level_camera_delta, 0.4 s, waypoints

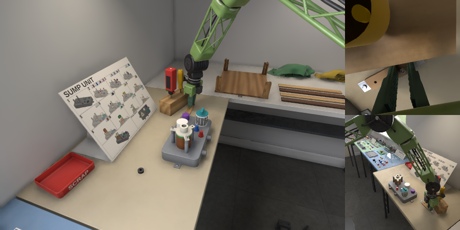R 90 539 941, -6 100 6, 57 -1 82, 19. Camera 546, -1 53 85, 100 2 0

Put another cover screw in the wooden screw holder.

R496467485500499500500
